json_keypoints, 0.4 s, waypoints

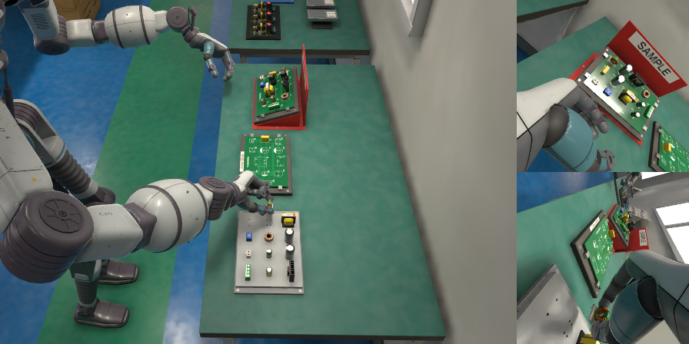R 673 -141 70, 71 5 -70, -3 100 5, 10, tips 22 36 153, 23 78 155, 9 54 83. L 492 426 101, 27 -87 -41, -78 -45 44, 30, tips 21 -33 153, 30 -83 154, 6 -83 154. Base. Camera 669 -1013 1122, -2 69 -73, 100 4 1
{"right": {"points": [587.7, -147.8, 154.5, 673.0, -156.3, 69.2, 672.3, -126.7, 70.7], "thumb": [21.5, 36.1, 153.0], "index": [23.3, 78.0, 154.9], "middle": [8.9, 54.3, 82.8]}, "left": {"points": [459.8, 530.7, 150.6, 472.5, 415.0, 112.3, 511.2, 437.2, 90.3], "thumb": [21.5, -33.1, 153.4], "index": [29.7, -83.0, 154.5], "middle": [6.0, -83.4, 154.3]}, "base": [0.0, 0.0, 0.000]}

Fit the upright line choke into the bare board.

{"right": {"points": [594.2, -47.1, 154.7, 679.3, -51.2, 69.5, 678.8, -31.2, 70.4], "thumb": [22.4, 43.7, 151.1], "index": [24.3, 70.1, 152.8], "middle": [8.9, 55.3, 78.7]}, "left": {"points": [459.6, 530.4, 149.8, 473.2, 414.8, 111.5, 512.2, 437.6, 89.5], "thumb": [21.2, -32.5, 153.2], "index": [29.7, -81.7, 154.4], "middle": [6.0, -83.7, 154.0]}, "base": [-0.1, 0.1, 0.000]}
